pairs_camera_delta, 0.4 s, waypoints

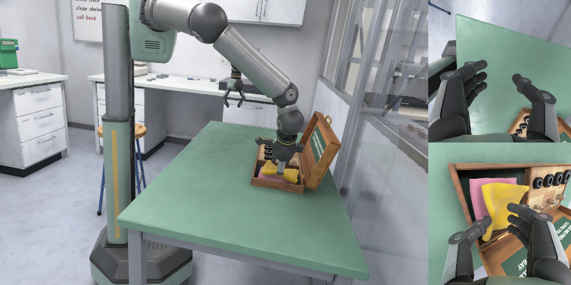R 232 82 1001, 6 62 79, 22 -77 59, 28, tips 0 -23 145, 23 22 147, 0 22 146, -23 22 146. L 110 -219 1629, -7 94 33, 100 9 -2, 46, tips 0 33 145, 23 -31 147, 0 -31 147, -23 -31 147. Base. Camera 465, 8 -94 -33

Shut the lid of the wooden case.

R: position x=+3 y=-39 z=-12 rotation rx=-6.4 ry=-4.0 rz=-5.4 grip=-2 thumb thumb_x=+0 thumb_y=+1 thumb_z=+0 index index_x=+0 index_y=-1 index_z=+0 middle middle_x=+0 middle_y=-1 middle_z=+0 ring ring_x=+0 ring_y=-1 ring_z=+0 | L: position x=+0 y=+0 z=+0 rotation rx=-0.1 ry=+0.0 rz=+0.0 grip=+1 thumb thumb_x=+0 thumb_y=+0 thumb_z=+0 index index_x=+0 index_y=+0 index_z=+0 middle middle_x=+0 middle_y=+1 middle_z=+0 ring ring_x=+0 ring_y=+0 ring_z=+0 | base forward=+0 left=+0 turn_left=+0.0
